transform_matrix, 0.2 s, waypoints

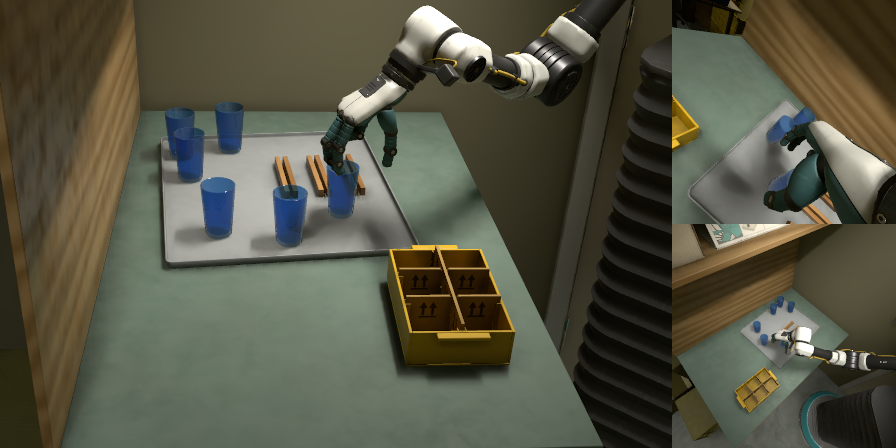R 550 -401 130, 1 0 -100, 87 -50 1, 69, tips 15 4 125, 23 89 125, 6 89 125, -10 40 66, -21 39 60. Base. Camera 1599 364 756, -69 -53 -50, -63 77 4
matrix: 0.496 0.868 0.011 0.550 0.868 -0.496 -0.004 -0.401 0.002 0.012 -1.000 0.130; gripper: 0.069; thumb: 0.015 0.004 0.125; index: 0.023 0.089 0.125; middle: 0.006 0.089 0.125; ring: -0.010 0.040 0.066; little: -0.021 0.039 0.060
base: 0.000 0.000 0.000

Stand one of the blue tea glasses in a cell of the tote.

matrix: 0.462 0.887 0.002 0.530 0.887 -0.462 -0.001 -0.445 0.000 0.003 -1.000 0.125
